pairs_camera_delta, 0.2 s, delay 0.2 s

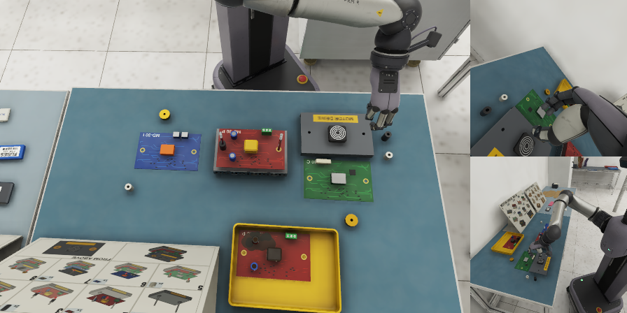R 297 -88 702, 4 36 93, -5 93 -36, 29, tips 13 19 105, 20 60 105, 5 60 105, -9 34 56. Base. Camera 775, -5 -36 -93

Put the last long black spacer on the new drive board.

position x=+71 y=+17 z=+62 rotation rx=-0.2 ry=+0.3 rz=-0.3 grip=-1 thumb thumb_x=+0 thumb_y=+0 thumb_z=+0 index index_x=+0 index_y=-1 index_z=+0 middle middle_x=+0 middle_y=-1 middle_z=+0 ring ring_x=+0 ring_y=+0 ring_z=+0 | base forward=+0 left=+0 turn_left=+0.0
